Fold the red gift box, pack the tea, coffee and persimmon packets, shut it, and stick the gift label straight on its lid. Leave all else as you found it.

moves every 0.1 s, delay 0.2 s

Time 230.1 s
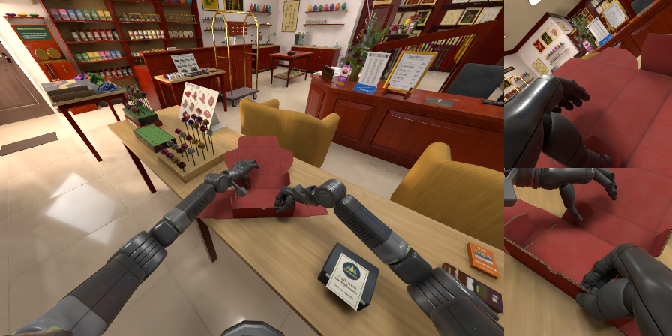C540 R527638348454588485474503596000t516539624i520552624m504550623r488546620l472551610e602611270 L502637396535582545450557435083t516502624i521404626m504404626r488404622l473406607e432610293 E502538

L468476483502504498500
L464482487501503498500t499501500
L461488491
R499501497502500500500 L460492489499500500500
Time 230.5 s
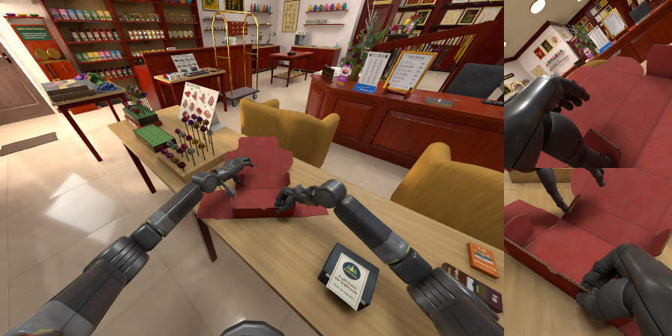C540 R527638348454588485474503596000t516539624i520552624m504550623r488546620l472551610e602611270 L493629390538580546448560439084t515503625i521404626m504404626r488404622l473406607e421610289 E502538

R500500494507500500500 L463495478496498503500
R500499491511500501500 L466496467494498505500
R501498489514500501500t497530485r501498499 L468496462492497506500
R501497491512500501500 L468496462492497506500
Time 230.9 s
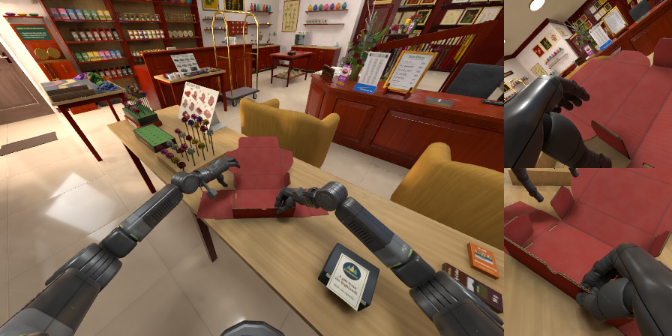C540 R527638347454588490473498596000t516539624i520552624m504550623r488546620l472551610e603611268 L478627384536582544448557437084t515503625i521404626m504404626r488404622l473406607e408608284 E502538

R501497494507500501500 L469496462492497506500
R500498498 L469497463492497506500
L469497463492497506500
L474497469493497505500
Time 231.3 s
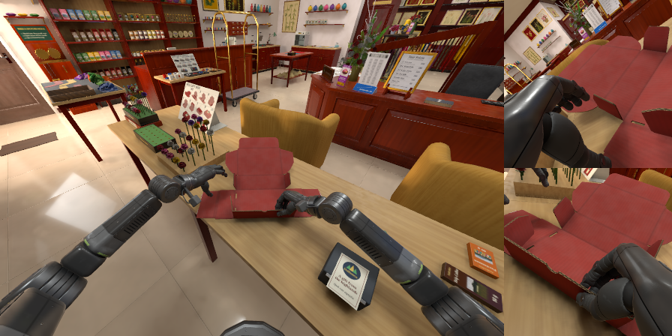C540 R528637345453588501474485595000t516540624i520553624m504550623r488547620l472551610e606613261 L465626369528589537446546429084t515503625i521404626m504404626r488404622l473406607e395607274 E502538

L485498482
L496499494498500501500
hold
hold
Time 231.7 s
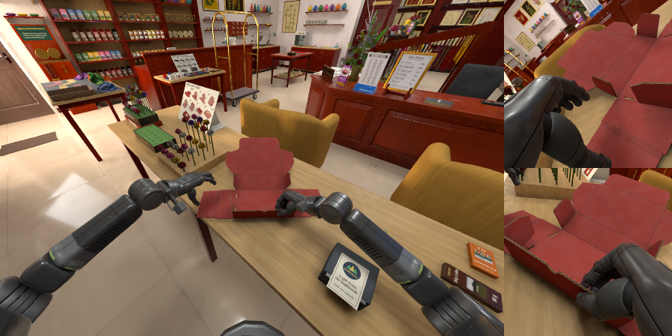C540 R528637345453588501474485595000t516540624i520553624m504550623r488547620l472551610e606613261 L457625359522592531447538425084t515503625i521404626m504404626r488404622l473406607e386602266 E502538

Rt496530485m501492495r500499499
Re507492504 L500499499
Re514482508
Re517476510
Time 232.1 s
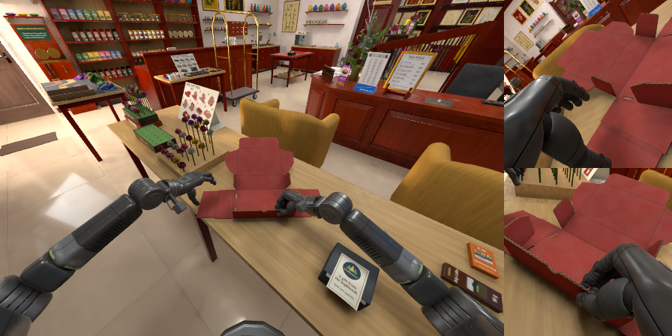C540 R527637345453588501474485595000t516540624i520553624m504550623r488547620l472551610e606613261 L457625359522593531446538425084t515503625i521404626m504404626r488404622l473406607e386602266 E502538

Re515475510
Re514475511
Re512477510
hold
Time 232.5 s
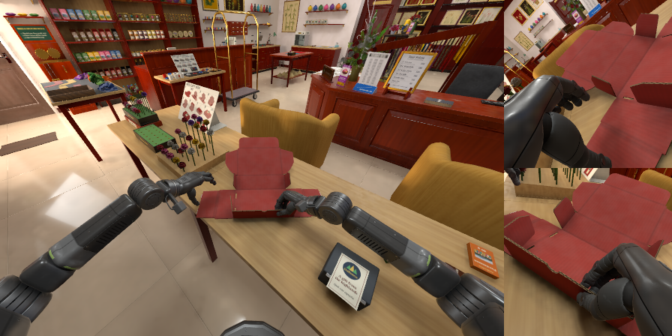C540 R527637345453588501474485595000t516540624i520553624m504550623r488547620l472551610e611606265 L456625359522593531446538425084t515503625i521404626m504404626r488404622l473406607e386602266 E502538

Re503493503
hold
hold
hold
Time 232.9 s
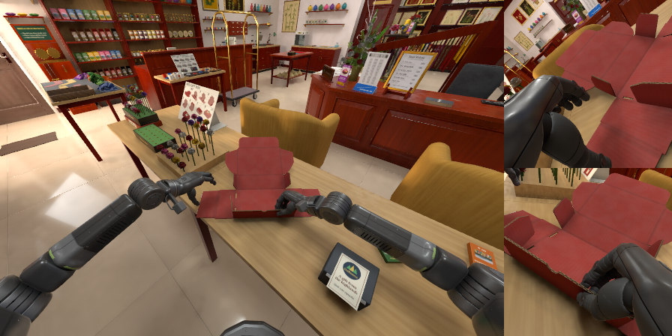C540 R527637345453588501474485595000t516540624i520553624m504550623r488547620l472551610e615599267 L457625359522593531446538425084t515503625i521404626m504404626r488404622l473406607e386602266 E502538

L489506497495505504500t500496500i500504500m500504500r500505500l499506502
Rt495529485m501491495r501499500 L479513495491510507500t500490500i500509500m500510500r500510500
L474516494492515506500t500489500i500511500m500512500r500512500l499506501
R500498500499500500500 L478515493496517501500t500489500i500510500m500511500r500511500l499501499
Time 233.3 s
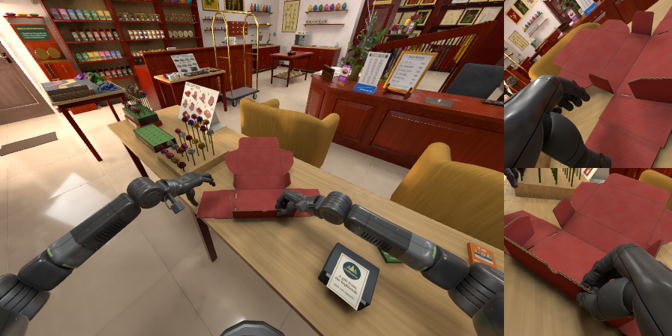C540 R527637345453588501474485595000t516540624i520553624m504550623r488547620l472551610e615599267 L454627359520594526442533425080t515501625i521406626m504406626r488406622l473411609e385601266 E502538

R500493503496500500500 L485511494502516495500t500497500i500501500m500501500r500504500l499500499
R500487507491500500500 L491508495506514490500t501486499i500506499m500504499r500503500l499500498
R500483509489500500500 L495507497508514487500t500498500i500503500m500502500l499496498
R500482509488500500500 L496506497509514487500t500494500m500504500l500499498
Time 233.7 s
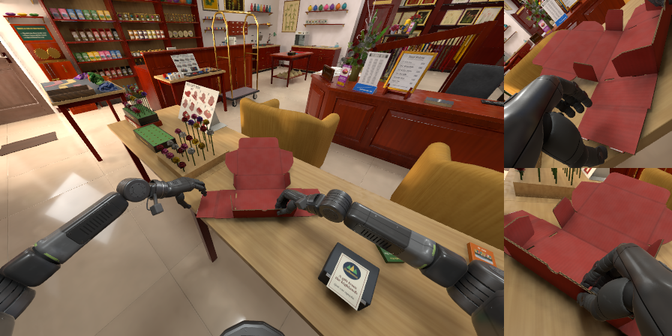C540 R527635345453588498474488596000t515540624i520553624m502550623r489548621l472551610e615598268 L447633356525595519428531438059t515490625i521416626m504416626r488418622l473418611e382597265 E502538

R500483509488500500500 L497506497509514487500t500503500m500501500l500500499
R500483508489500499500 L497506497509513487500t500502500
R501488505493500499500 L497506498509513487500
R500494501497500500500 L497506498509513488500
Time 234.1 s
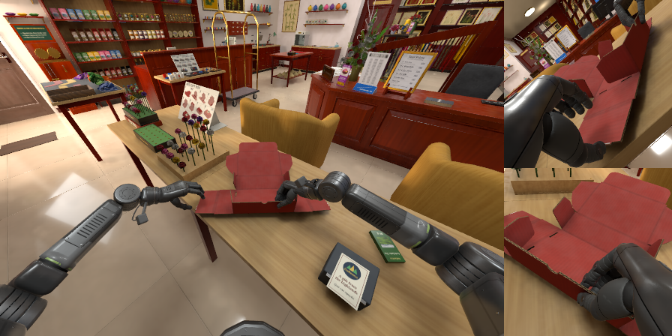C540 R527629349453587484474504596000t515540624i520553624m502550623r489548621l472551610e612594275 L446635355545586523425551457050t515485624i521419626m504420625r488419622l473417609e385604262 E502538

L498503498506509492500
L500500498
hold
hold
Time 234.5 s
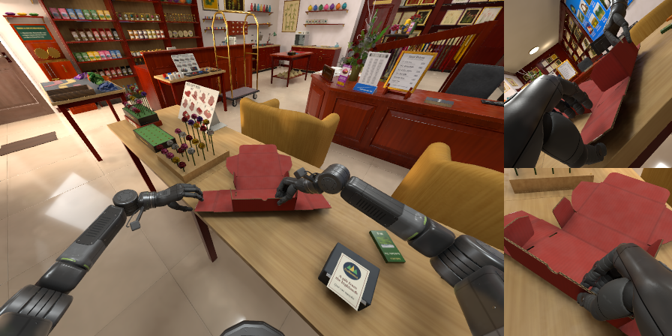C540 R527627349453586480474508596000t515540624i520553624m502550623r489548621l472551610e610592278 L445637355560576523429565473052t515486625i521419626m504420625r488419622l473417609e392610264 E502538

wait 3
R501499498
hold
hold
R501499499
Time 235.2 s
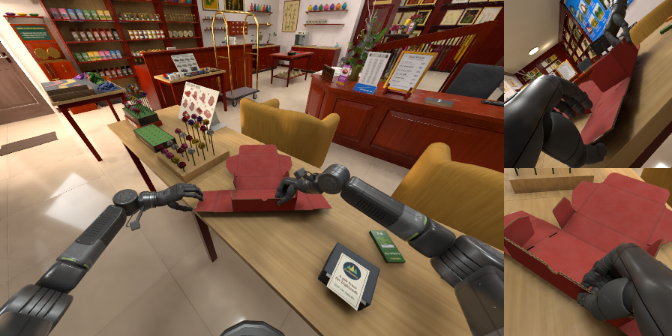C540 R527627349453586480474508596000t515540624i520553624m502550623r489548621l472551610e611592278 L445637355560577523428564473052t515486625i521419626m504420625r488419622l473417609e392610264 E502538

Rt495529485m503490495r500499500
hold
L502503499501502498500
Rm498491495 L505511498502505494500
L510513498502506492500
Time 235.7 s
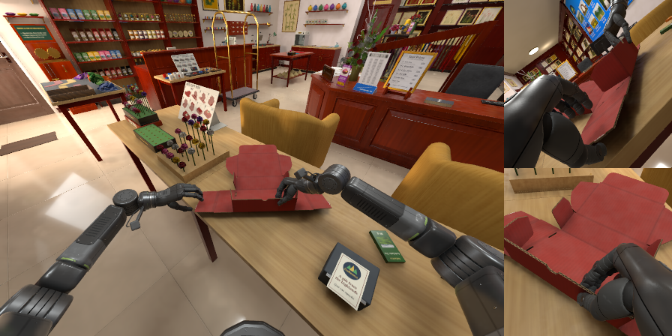C540 R528627349453586480474508596000t515539624i520553624m508551624r488548621l472551610e611592278 L445637355560576523428564473052t515486625i521419626m504420625r488419622l473417609e392610264 E502538

L515509499502505494500
L518502499
Rt496529485i500486494m499490494r500498499 L519500499
R500502497502500500500 L516494499
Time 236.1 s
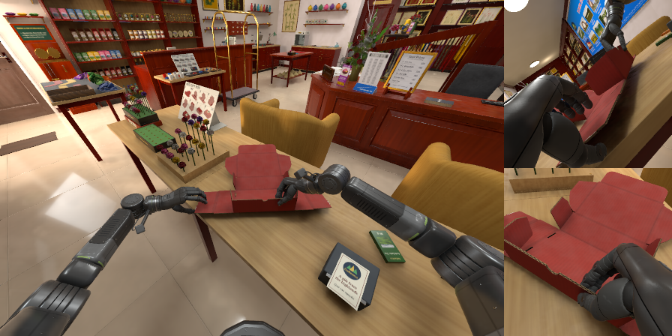C540 R528627349453586480474508596000t514540624i520553624m506551624r488548621l472551610e611592278 L449641355568570520433571480052t515486625i521419626m504420625r488419622l473417609e398613267 E502538

R500509494506500500500 L511486500500501500500
R501515491510500500500 L509475501500503500500
R501517489512500501500 L513465503500506500500e496487514
R500517489512500501500 L520458506500507500500
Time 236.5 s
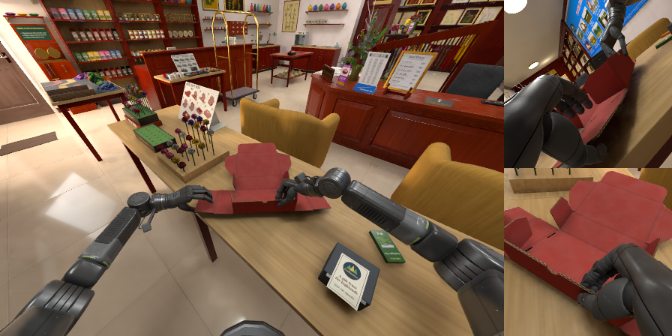C540 R528629348454587484474503597000t514540624i520553625m505551624r488548621l472551610e611593276 L455638355568570520432571481053t515487624i521419626m504420625r488419622l473417609e399614268 E502538

R500518489512500500500 L527454509500507500500
R500514491509500500500 L535457510500506500500
R500507495505499500500t498529485 L542460511500505500500t500497500
L546469511500505500500
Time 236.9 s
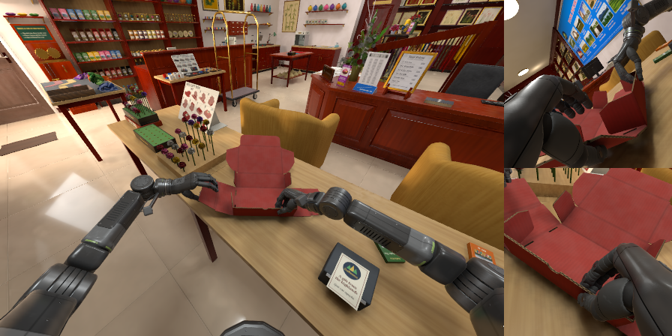C540 R528636345453588499474487596000t514540624i520553625m505551624r488548621l472551610e614598269 L463622357570571513431571487055t515489625i521419626m504420625r488419622l473417609e399610274 E502538

R500501499 L550476511500505500500
L549485508500505500500t500496499e525494524
R500500499500500500500 L543492505e521497516
L518499501e510500506
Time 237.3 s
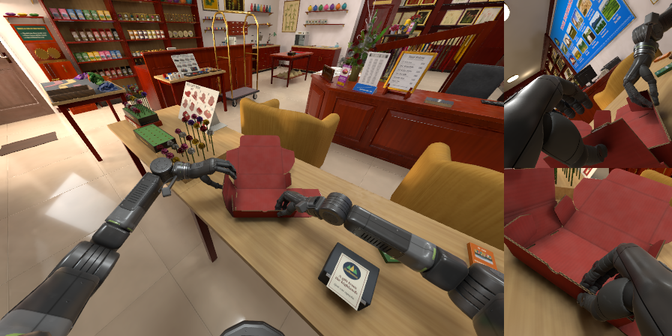C540 R528637344453588501474485595000t514540624i520553625m505551624r488548621l472551610e615599267 L482611361570571508430570491054t515488625i521419626m504420625r488419622l473417609e407606285 E502538

L481506499e494501495
L450512497e481499488
L439513497500500501500t499500501e477496488
R499499499 L446504496499499506500e475490490
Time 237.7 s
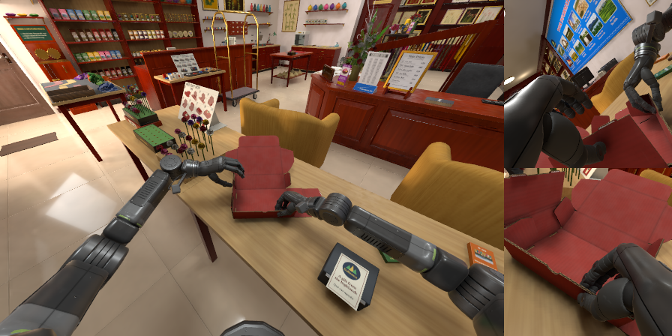C540 R527638344453588502474484595000t514540624i520553625m505551624r488548621l472551610e614599267 L483612362570571507429570493051t515485624i521419626m504420625r488419622l473417609e411605288 E502538

L459490495498497513500t500500501e471482492
L471478493498496518500t500501500
L476474492497495521500
L489479494497496521500
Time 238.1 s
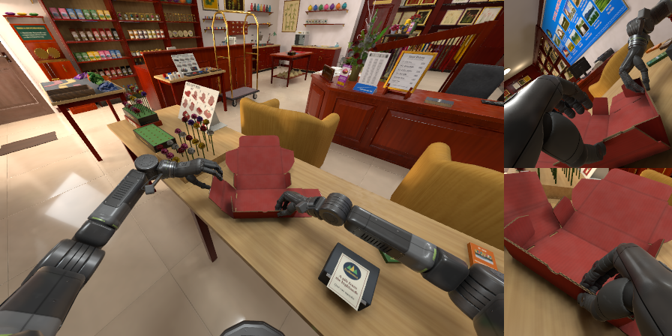C540 R528638344453588501474485595000t514540624i520553625m505551624r488548621l472551610e615599267 L465612361562578508422562490051t515485625i521419626m504420625r488419622l473417609e402602284 E502538

Rt499529485i499486494m500489494 L509487497497497521500
L533499500496498519500
L550507502496499517500
L560512503497500516500
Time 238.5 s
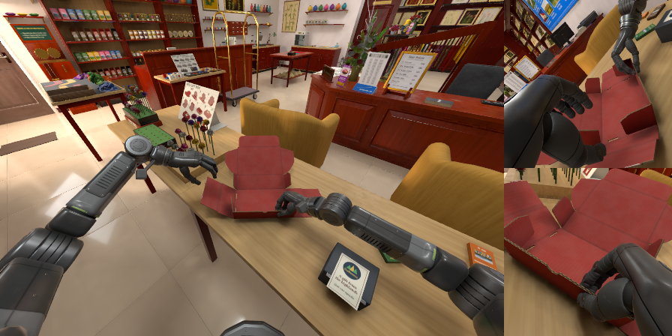C540 R528638345453588502474485595000t515539624i520553625m507551624r488548621l472551610e615599267 L462607359537593507409537483052t515487624i521419626m504420625r488419622l473417609e394592285 E502538

L562513503498500515500
Rt499531485m497488493r500499500 L563515503498500515500e543490530
L561517503498500515500
L551523502498500512500
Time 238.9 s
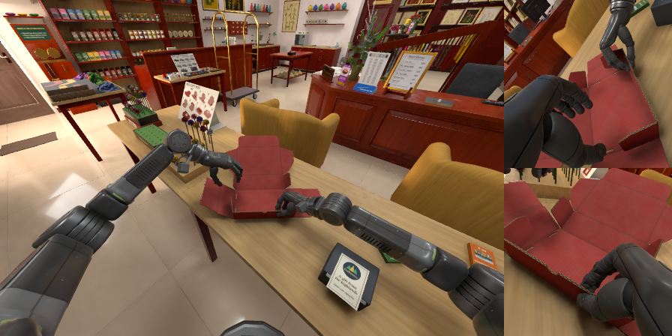C540 R528638344453588501474485595000t515539624i519552624m508551624r488547621l472551610e615599267 L483612360516599502403516482052t515487624i521419626m504420625r488419622l473417609e406589296 E502538

L534534501499500508500
L516544500500500504500
L505548499
Rt500531484m497487492r500498499 L500548499
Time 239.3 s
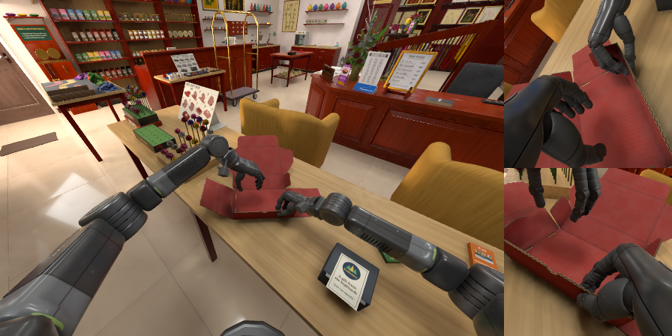C540 R527637344453588502474485595000t515539624i519552624m508551624r488548621l472551610e614599267 L500623361500600500402500482052t515487624i521419626m504420625r488419622l473417609e422587304 E502538

L499544499
L499536499
L499526499
L499518499
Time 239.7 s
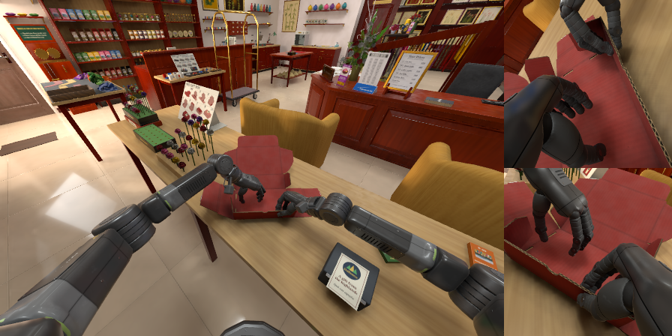C540 R528637344453588502474485595000t514539624i519552625m506551624r488547621l472551610e615599267 L501642361500600500402500482052t515487624i521419626m504420625r488419622l473417609e426595302 E502538

L499515499
L499512499
Li500499500
Li500498500
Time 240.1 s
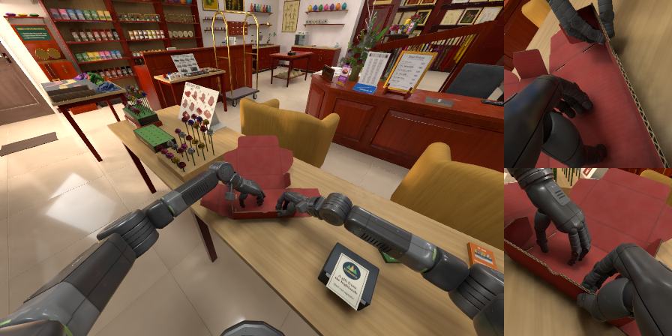C540 R528638345453588502474484595000t514539624i519552625m506551624r487548621l472551610e615599267 L502647362501600501402501482053t515488624i521421626m504420625r488419622l473417609e428598301 E502538

Lt501498500
Rt502530485 L497512498i500497500
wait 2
R498499501 Lt501497501
Li500496501m500500501
hold
R498500501
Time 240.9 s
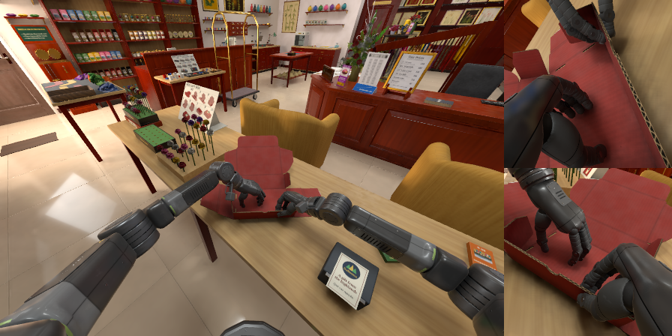C540 R527638345453588502474484595000t514539624i519552625m506551624r487548621l472551610e614600267 L502647362500600501402500482053t515488624i521421625m504419625r488419622l473417609e428598301 E502538

Lt501496500
Li500495500
Rt501525488i501488495m499489494
Rt501519493i502500499m498493496r500499499
Rt500492502i502529502m497512501r499511503l498505501 Li500496500
Rt502451499i502562493m498541502r495540504l492524502
Rt504427485i500567485m499572489r497566494l492549494 Lt501495500
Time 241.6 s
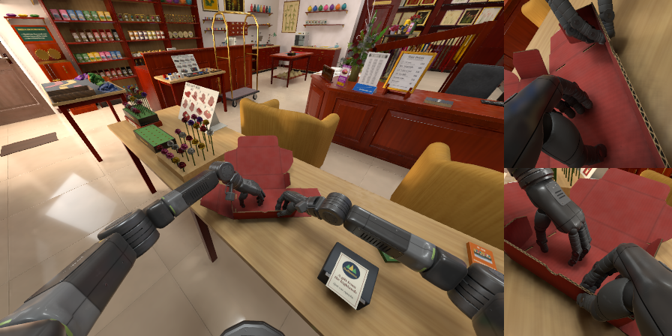C540 R527638345453588502474484595000t515539624i520553625m507551624r487547621l472551610e614600268 L502647362500600501402500482054t515488625i521419625m504420625r488419622l473417609e428598301 E502538

Rt499441485m500564484r501565484l498562478 Li500498500
Rt497468484r502544480l504546476 Li500499500
Rt498488490i500509493r504520487l505525480
Rm500505497l503510490 Li500500501
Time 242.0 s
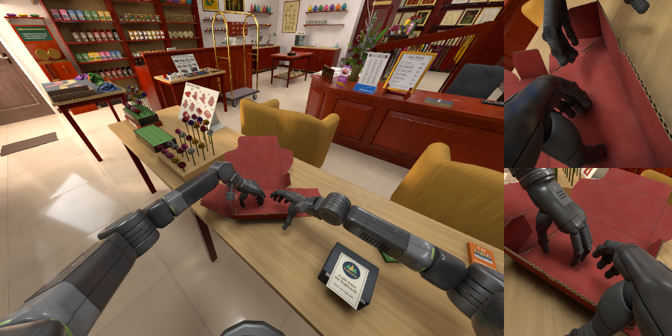C540 R527638345453588501474485595096t517476616i521621614m504616617r484610618l464598605e614600268 L502647362500600501402500482054t515487624i521418625m504419625r488419622l473417609e428598301 E502538

Rm500502498r502503498
R500492501l501502498 Li500501500m499501500
R500476501r500501499l500501499 Lt501495500
R501466506499501499500 L498513498
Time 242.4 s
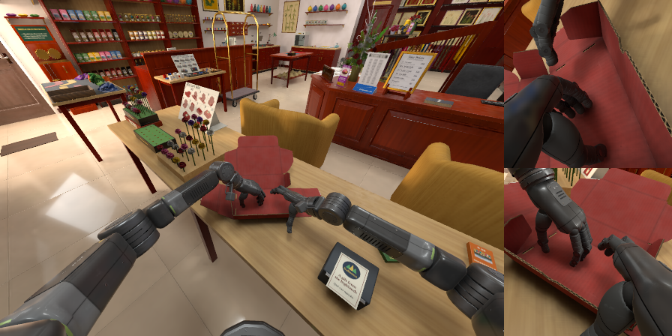C540 R527638345453588501474485595096t515464607i521629607m504630609r488630605l469624584e614600268 L502647362501600501402501482054t515487625i521418626m504419625r488419622l473417609e428598301 E502538

R505470515498504497500e499484515 Lt501494500i500502500
R508482526497506496500
R512493536497508494500 Li500502500
R514500540496509493500 Li500503500
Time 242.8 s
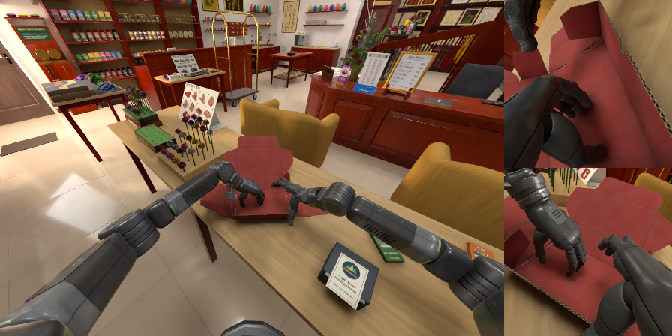C540 R528628347454589501476486596096t515464606i521630607m504630608r488631605l469625583e615596271 L502647362500600501402500482054t515488624i521418625m503420625r488419622l473417609e428598301 E502538

R515502542496510493500 Lm501500500
R514503541496510493500
R514503541496510493500 Lt501493499i500503500
R513504539496510493500 Li499504500m500499500
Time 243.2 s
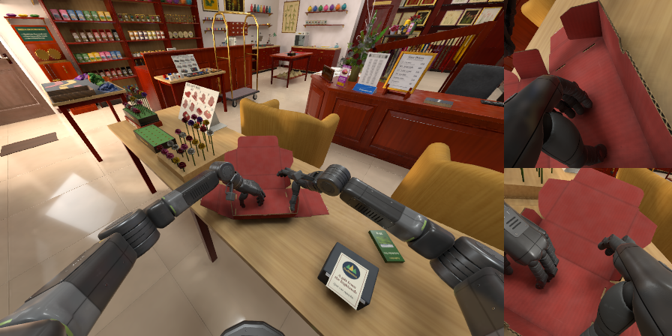C540 R534626362462592501486493599096t515464606i521630607m504630608r488631605l469625583e609593279 L502647362500600501402500482054t515488624i521418625m504420625r488419622l473417609e428598301 E502538

R512507534497509494500 Lt501492499
R509511522498507495500 Lm500499501
R505514509 Lt501491500m500499501
R502512498 Li500505500
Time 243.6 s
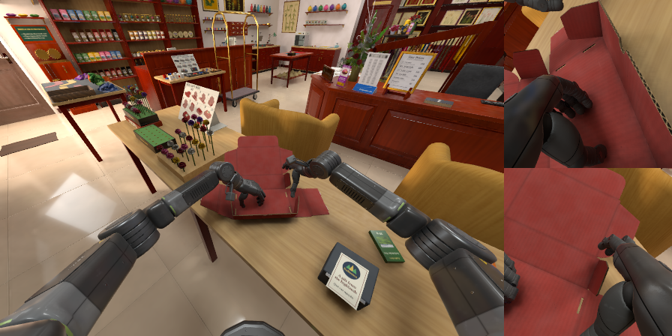C540 R540628376470595500499499600096t515464606i521630607m504630608r488631604l469625583e601590288 L502647362501600501402501482054t515488624i521418625m504420625r488419622l473417609e428598301 E502538

R500507489
R500501485e511500492 Lm500498501
R500498484 Lt501490500i499506500
R500497484
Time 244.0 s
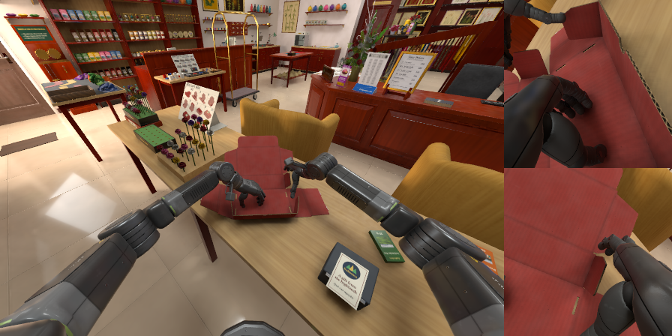C540 R541633377472596501502500600096t515464606i521630607m504630608r488631604l469625583e600592288 L502647362501600501402501482054t515488624i521418625m504420625r488419622l473417609e428598301 E502538

R500498484
R501498484 Lt501490500
R501499484 Li500505500
R500500484 Lt501490500
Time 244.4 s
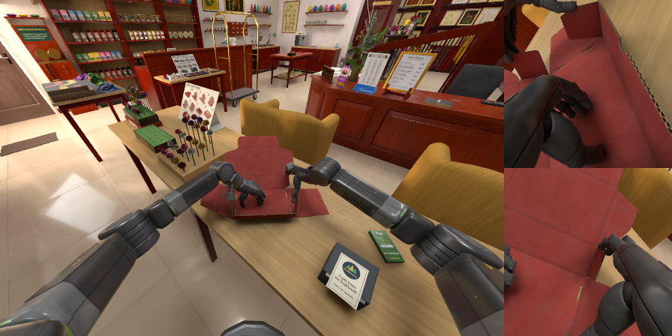C540 R541632371472596501502500600096t515464606i521630607m504630608r488631604l469625583e604592285 L502647362501600501402501482053t515488624i521420625m504420625r488419622l473417609e428598301 E502538

R500501484
R500503485 Lt501489500
R500504485500500500500
R500506485
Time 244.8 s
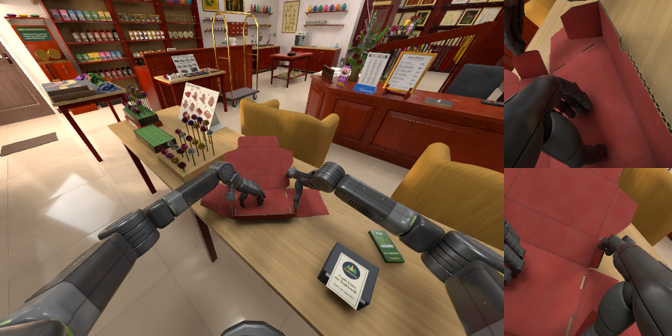C540 R542632364472596501502500600096t515464606i521630607m504630608r488631604l469625583e608593281 L502647362500600501402501482053t515487625i521420626m504420625r488419622l473417609e428598301 E502538

R500507486501500500500 Lt500490499m499498500
R500506489
R500503494 Li501503500
R500501498500500500500
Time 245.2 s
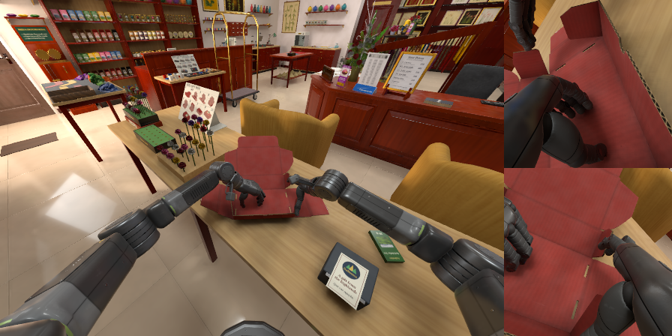C540 R542634358472596502502499600096t515464606i521630607m504630608r488631604l469625583e611594277 L502647362500600501402500482052t515487625i521421626m504420625r488419622l473417609e428598301 E502538

Lt500489499
R499500501
Lm500500501
hold
R500500501 Lt500489498
R500500502 Li500502499m500501500
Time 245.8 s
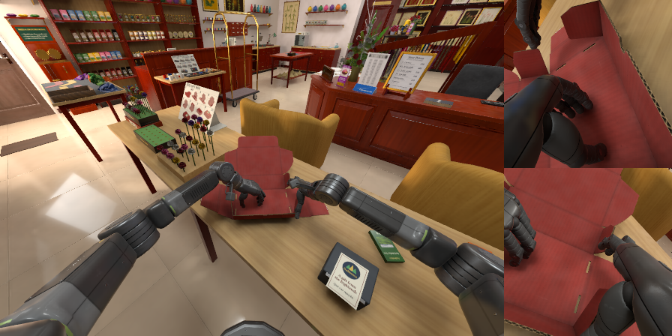C540 R542635357472596502502498600096t515464606i521630607m504630608r488631604l469625583e611595276 L502647362500600501402501481053t515487625i521420626m504418625r488419622l473417609e428598301 E502538

hold
Lt500494500i500501500
Lt500495500
Lt500496501i500501501
